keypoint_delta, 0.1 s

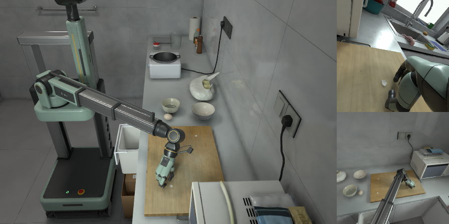R 1 977 772, 6 100 -7, -58 -2 -81, 11, tips 17 28 107, 17 66 108, 6 43 74, -10 41 66. Camera 1003, 0 59 81, 100 -1 0

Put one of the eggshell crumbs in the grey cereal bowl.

R502501498501499506496499498t500500500i500500500m500500500r500500500
